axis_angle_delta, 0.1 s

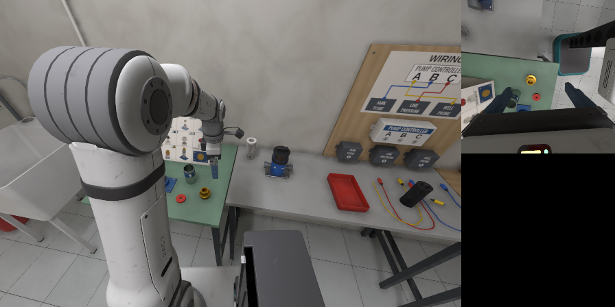R -32 -430 263, 0 0 -100, 0 100 0, 110. Base. Head -91 41. Camera -78 66 749, -2 -75 -66, -100 2 0

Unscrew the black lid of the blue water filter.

position: 0.0 0.0 0.0
base: -4.8 0.0 -1.6
